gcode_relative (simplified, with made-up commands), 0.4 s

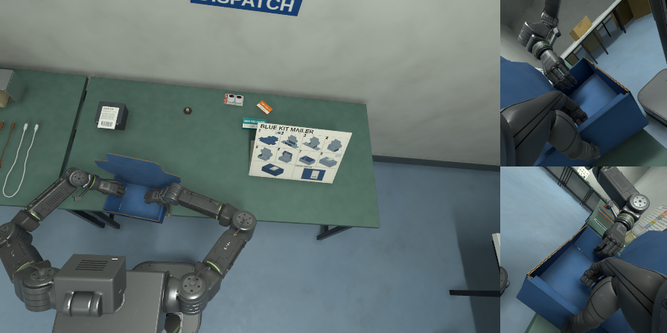R 426 -1 860, -1 0 -100, 16 99 0, 63, tips 13 -5 104, 18 71 105, 3 69 105, -11 69 102, -23 70 92. L 456 176 845, 0 -11 -99, 7 99 -11, 29, tips 10 -7 105, 17 -45 103, 3 -52 103, -10 -50 102, -23 -52 92. Base. Camera 96 -260 2227, 36 -10 -93, 3 -99 12

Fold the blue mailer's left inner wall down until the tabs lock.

T1 G91 G1 X0.3 Y-7.3 Z-2.3 A0.0 B0.0 C0.0 S53.5
T1 M100 (index) 0.0 -6.0 0.0
T1 M100 (middle) 0.0 -6.0 0.1
T1 M100 (ring) 0.0 -6.0 0.0
T1 M100 (little) 0.4 -7.0 0.0
T2 G91 G1 X2.0 Y6.2 Z-1.4 A3.9 B0.2 C-2.0 S4.1
T2 M100 (thumb) -0.7 -2.2 -1.0
T2 M100 (index) 0.6 6.8 1.2
T2 M100 (middle) -0.1 7.9 1.1
T2 M100 (ring) 0.0 11.4 0.1
T2 M100 (little) -0.1 11.5 0.1
